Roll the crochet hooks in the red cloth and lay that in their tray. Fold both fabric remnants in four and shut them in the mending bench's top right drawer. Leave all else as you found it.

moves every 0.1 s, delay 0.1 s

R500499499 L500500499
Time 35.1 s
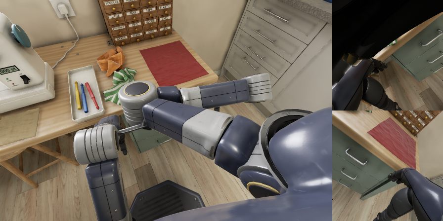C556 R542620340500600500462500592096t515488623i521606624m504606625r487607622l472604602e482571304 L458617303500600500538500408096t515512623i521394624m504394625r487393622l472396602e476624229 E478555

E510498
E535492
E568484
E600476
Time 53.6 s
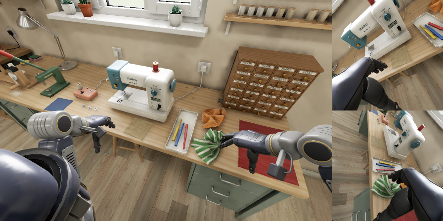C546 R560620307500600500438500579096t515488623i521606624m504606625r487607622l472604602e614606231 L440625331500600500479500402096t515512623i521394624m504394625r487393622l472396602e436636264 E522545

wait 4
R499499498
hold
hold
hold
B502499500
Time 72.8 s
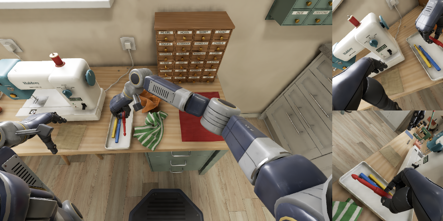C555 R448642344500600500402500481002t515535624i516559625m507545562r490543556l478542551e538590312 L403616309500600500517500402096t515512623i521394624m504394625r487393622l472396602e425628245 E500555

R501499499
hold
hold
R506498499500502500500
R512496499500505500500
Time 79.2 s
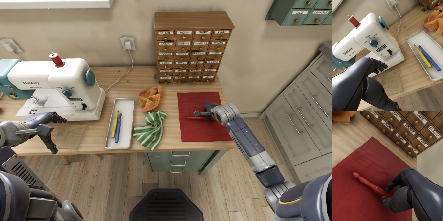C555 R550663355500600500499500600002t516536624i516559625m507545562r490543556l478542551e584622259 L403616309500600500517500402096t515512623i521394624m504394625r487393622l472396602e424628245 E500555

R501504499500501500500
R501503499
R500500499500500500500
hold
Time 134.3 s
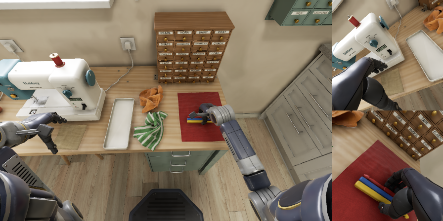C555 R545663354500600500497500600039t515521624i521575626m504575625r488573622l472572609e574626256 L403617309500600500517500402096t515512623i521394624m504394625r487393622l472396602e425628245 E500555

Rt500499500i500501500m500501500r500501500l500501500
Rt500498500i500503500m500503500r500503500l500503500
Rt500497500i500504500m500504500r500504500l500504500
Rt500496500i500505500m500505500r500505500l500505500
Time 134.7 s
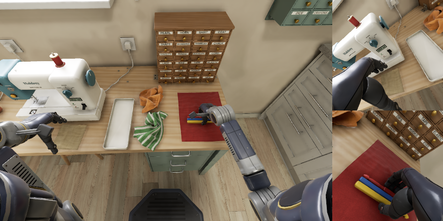C555 R545663354500600500497500600042t515519624i521576626m504576625r488574622l472573609e574626256 L403617309500600500517500402096t515512623i521394624m504394625r487393622l472396602e425628245 E500555

Rt500495500i500505500m500504500r500506500l501507500
Rt500496500i500503500l501506500
Rt500497500l500505500
Rl500504500
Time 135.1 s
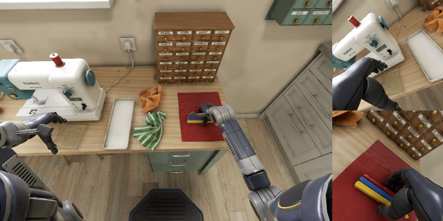C555 R545663354500600500497500600052t515514624i521581626m504581625r488581622l473580609e574626256 L403617309500600500517500402096t515512623i521394624m504394625r487393622l472396602e425628245 E500555

hold
Rl500501500
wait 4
R501497499 L503500499m500501500r500501500
R501495499 L507501499500501500500m500501500r500502500l500501501
R500492499e506498504 L512503500500502500500t500494502i500503501
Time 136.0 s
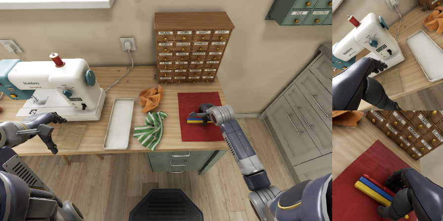C555 R545662354500600500497500600054t515513624i521581626m504581625r488582622l472584609e574626256 L403617309500600500518500402096t515512623i521394624m504394625r487393622l472396602e425628245 E500555

R500490499 L517504500500503500500t500497501m500503500r500503500l500502501
R501489499 L521505501500503500500t500493502i500504501
R500488499 L524505501500503500500t500484503i500509502m500507500r500504500l500502501
R500488499 L526506502501503500500t500498500i500501500m500501500l500502501
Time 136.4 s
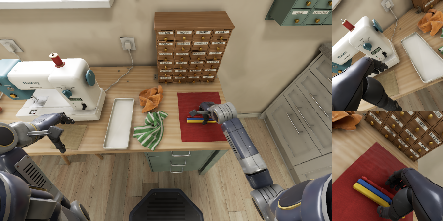C555 R545659354500600500497500600054t515513624i521581626m504581625r488582622l472584609e576625258 L410618309500600500514500401096t515508624i521398625m504397625r488397622l472398603e431629245 E500555

R501490498i500499500 L528506502501503500500t500493501i500504501m500502500r500504500l500503502
R501492498 L530506502500503500500t500506498i500500499m500502500l500499500
R502493498500499500500t500501500r500499500l500499500 L532506503500504500500t500497500i500503500m500504500r500504500l500504502
R504494496500498500500t500506500i500498500m500499500 L535506504500504500500t500503499i500499499l500502501
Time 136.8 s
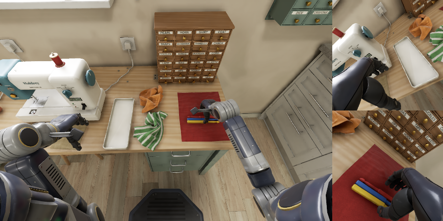C555 R545654354500600500498500600054t515513624i521581626m504581625r488582622l472584609e577625259 L422621311500600500509500400083t515500626i521403626m504400625r488401622l472400605e442631243 E500555

R508495494500498500500t500501500i500500499m499500500r500498500l500498500 L538506504500504500500t500497500i500501500m500502500r500505500l500505502
R510496492500497500500t500505500i500497500m500498500 L541506505500504500500t500484501i500508501m500505500l500502501
R512495491500497500500t500499500i500498500m500497500r500498500l500498500 L543506506500504500500t500499499i500504500m500505500r500505500l500503501e522496488
R515495490500498500500t500504500m500499500 L544507506500504499500t500502499m500505500e516496488
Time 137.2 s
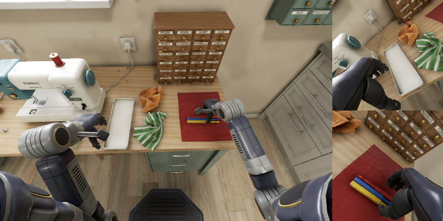C555 R548652352500600500494500600050t515516624i521580625m504581625r488580622l472582609e577625256 L438624313499600500503500400077t515496626i521406626m504404625r488406622l472407608e452630239 E500555

R517496488500498500500t500499500i500499500m500498500r500498500l500498500 L545506507501504499500t500504499i500500499m500505500r500505500l500503501e505498490
R518496487500497500500 L547507507501504500500t500498499i500502499m500505500r500503500e493501496
R517496487500497500500t500499500m501500500r500498500l500498500 L546507507500503500500i500504500m500505500r500505500l500505501e480504507
R516497488500498500500t500505500i500497500m500499500l500499500 L542506508500503499500t500497500i500505500m500504500r500503500e456505523
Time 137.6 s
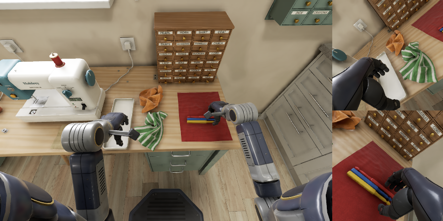C555 R555651347500600500490500600046t515517624i521578626m504578625r488578622l472580609e575626250 L458627316500600500497500400071t515496625i521409625m504411625r488411622l472409608e455629236 E500555

R515498489499498500500t501500500i500499500m500499500r500498500l500499500e501499490 L538506507500504499500t500494500m500502500r500505500l500503500e437501541
R514498489499498500500t500505500i500497500m500498500l500499500 L537507506500504500500t501483499i500509500m500504499l500503500
R515498489500497500500t500499500i500499500m500499500 L539507507500503500500t500498500i500501500m500501500r500504500l500504500
R514498488500497500500t500502500i500498500r500499500l500499500 L539507507500503499500t500489499i500508500m500506500r500503500l500504500
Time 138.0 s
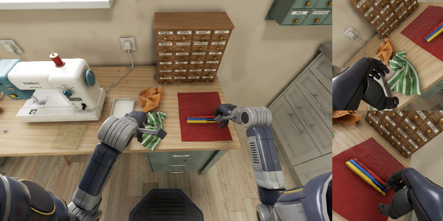C555 R562650343500600500487500599043t515519624i521576626m504577625r488576622l472579609e575627246 L476630320499600500492500400057t515488624i521415625m504415625r488416622l472414609e433630251 E500555

R513498489500498500500t500499500m500499500r500499500 L538507506500504499500t499502501i500503500m500503501r500503500l500503500
R510499490500498500500t500503500i500498500l500499500 L534508505500504499500i500504500m500505500r500503500l500502500
R507500492500498500500t500501500i500499500r500499500 L529509505t500496500i500502500m500502500r500503500l500502500
R506500492m500498500l500499500 L526511505501501499500t500499500m500503500e505495519
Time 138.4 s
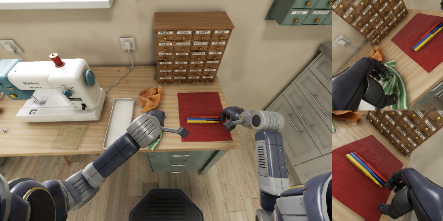C555 R568649338500600500483500599040t515520624i521574626m504576625r488575622l472578609e572627242 L492634323499600500486500401049t515484625i521421626m504420625r488420622l472418609e430626268 E500555

R505500492501499500500m500498500l500499500 L526512505t500494499i500504500r500502500l500502500
R505501493 L525512505501501499500t500501500i500502500m500502500r500502500l500502500
R505501493500499500500m500499500r500499500l500499500 L524512505t500501500r500501500
R505502493500498500500e487503499 L522514504501501500500t500501500i500501500m500502500r500502500l500502500
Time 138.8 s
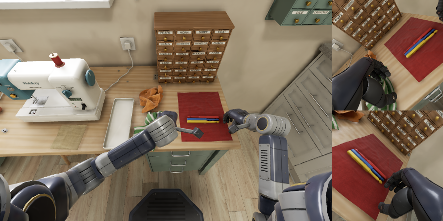C555 R570649335500600501482499598038t515521624i521573626m504574625r488575622l472577609e569628239 L504639326500600501485501401041t515480624i521424626m504423625r488423622l472421609e434624276 E500555

R504503493e481504500 L521514504m500501500r500501500
R503503494501499500500m500499500e481504501 L520515504501501499500t500498500i500502500r500502500l500502500
R503503494i500499500r500499500l500499500e481503502 L519515504501501499500t500492499i500505500m500502500r500503500l500502500
R502503494500499500500t500501500e481502503 L516515504t500497500i500502500m500501500
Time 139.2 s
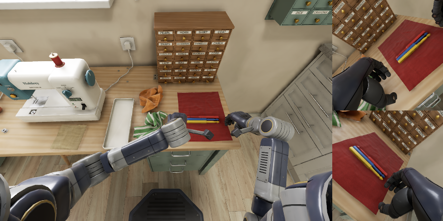C555 R572651333499600502479498598038t515521624i521573626m504573625r488574622l472576609e562630239 L513646328500600502484502401041t515481624i521425626m504424625r488424622l472423609e438622281 E500555

R501503495500499500500e483502504 L513513503501501499500t501491498i500505499m500504499l500502500
R500503497e486502504 L509510502t500503500i500499500m500502500
R500502497500499500500 L506507501
L503504501
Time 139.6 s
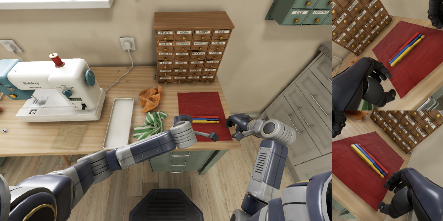C555 R573652332499600502478498598036t515521624i521572625m504572625r488573622l472575609e554631241 L520652330500600502483502402030t516474623i521430625m504428625r488427622l472425609e441621283 E500555

R500500498
L500500499
hold
hold
hold
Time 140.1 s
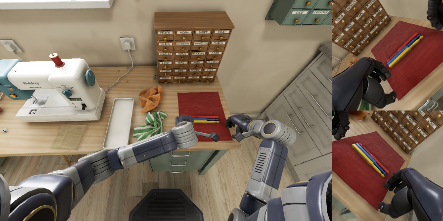C555 R573653331499600502478498597036t515521624i521572625m504572625r488573622l472575609e553631241 L521653330501600503483503402036t515479624i521428626m504428625r488427622l472425609e441621283 E500555

hold
R499499499 L498499499
hold
L498500499
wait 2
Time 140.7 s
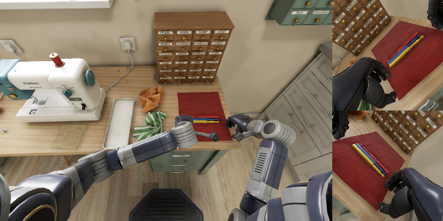C555 R573653331499600502478498597036t515521624i521572625m504572625r488573622l472575609e553631241 L520653330501600503483503402036t515479624i521428626m504428625r488427622l472425609e441621283 E500555

R499501499 L500501499
R499503500 L500502500
R498505500 L500505500
R498507500 L500507500
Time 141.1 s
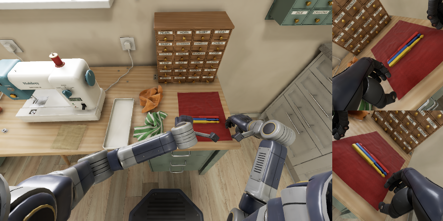C555 R573653331499600502478498597036t515521624i521572625m504572625r488573622l472575609e552631241 L520653330501600502483503402036t515479624i521428626m504428625r488427622l472425609e441622282 E500555

R499508500 L500508500
R499509500 L499509501
R498510501 L500510501
R498510501 L500510501
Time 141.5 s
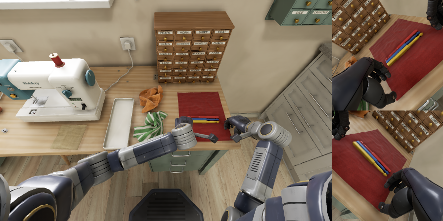C555 R573657332499600502478498597036t515521624i521572625m504572625r488573622l472575609e548631242 L521657331501600503483503402036t515479624i521428626m504428625r488427622l472425609e441622281 E500555

R499509500e492499501 L500509501
R499508500e495499500 L500508500
R498506500e498500499 L500505500
R499503500e500501499 L500503500
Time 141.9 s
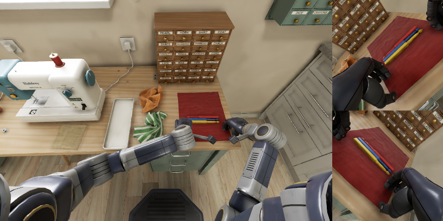C555 R572662332499600502477498597036t515521624i521572625m504572625r488573622l472575609e545631243 L521662331501600502483503402036t515479624i521428626m504428625r488427622l472425609e441623280 E500555

Re500500499 L499501500
R500500499
hold
hold
